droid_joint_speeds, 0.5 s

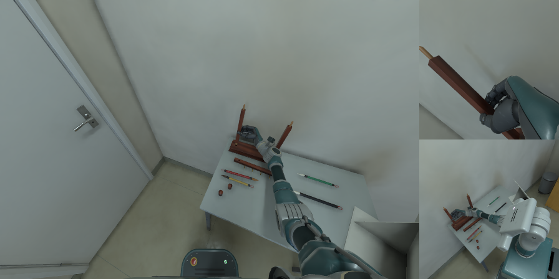R joints 27 17 -4 50 121 -39 -28, 707 -177 163, 40 91 -11, 91 -39 12, 15, tips 15 29 125, 21 60 125, 4 58 125, -12 56 122, -27 56 109. Torso joints 826. Base. Camera 132 -3 744, 66 1 -76, 1 -100 0

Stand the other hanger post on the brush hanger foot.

[0.06, -0.04, 0.06, -0.17, 0.05, -0.14, -0.14, 0.99, 0.000, 0.000, 0.000, 0.000, 0.000, 0.000, 0.000, 0.000, 0.000, 0.000, 0.000, 0.000, 0.000, 0.000, 0.000, 0.000, 0.000, 0.000, 0.000]
